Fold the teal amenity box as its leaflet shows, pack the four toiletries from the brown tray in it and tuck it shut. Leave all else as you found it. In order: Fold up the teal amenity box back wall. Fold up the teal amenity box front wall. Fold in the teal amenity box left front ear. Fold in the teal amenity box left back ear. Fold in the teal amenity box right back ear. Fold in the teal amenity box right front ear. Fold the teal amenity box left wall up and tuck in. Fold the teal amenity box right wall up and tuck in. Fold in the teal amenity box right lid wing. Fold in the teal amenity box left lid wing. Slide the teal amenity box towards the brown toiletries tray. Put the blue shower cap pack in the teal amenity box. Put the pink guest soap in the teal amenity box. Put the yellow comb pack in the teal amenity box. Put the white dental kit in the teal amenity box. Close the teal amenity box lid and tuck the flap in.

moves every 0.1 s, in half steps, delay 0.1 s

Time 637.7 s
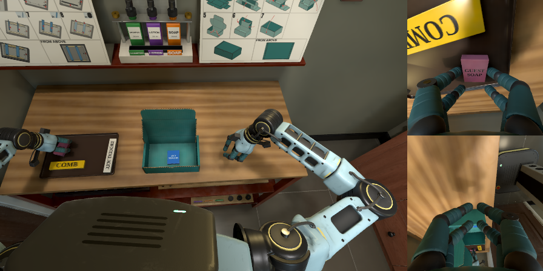C562 R535683335466594498497497400006t518489631i519511631m481511631r481489631e606630280 L366709350507593537402500521040t518527631i519471631m481474631r481526631e360628259

Lt500475491i500537485m500536483r500464483
L499496498t500483494i500528490m500521491r500479491
L499484498t500490497i500520494m500500501r500500501
L499462498t500495499i500512497m500493503r500507503
L499432498t500501500i500502500m500485505r500515505
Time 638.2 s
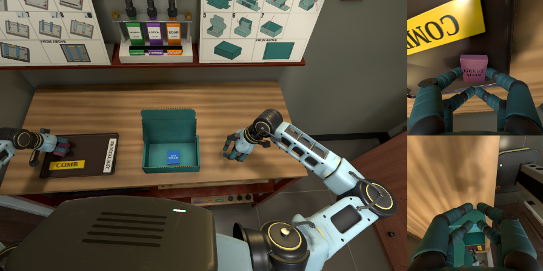C562 R535683335466594498497497400006t518489631i519511631m481511631r481489631e606631280 L366708350508593536402500521034t518523630i519473630m481494625r481506625e360628259

L499412498t500503501i500498501m500483505r500517505
L501402498
L501418498
L502450499t500497500i500502500m500498500r500502500
Lt500499500i500503500m500498500r500502500
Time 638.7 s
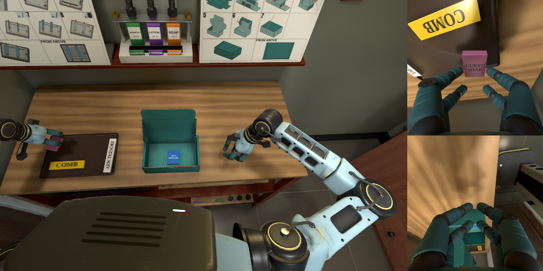C562 R535683335466594498497497400006t518489631i519511631m481511631r481489631e606630280 L366691350507593537402499520040t518527631i519471631m481477631r481523631e359624255

Li500503500m500498500
hold
hold
hold
L501512498t500508500i500492500m500491500r500509500
L501524498
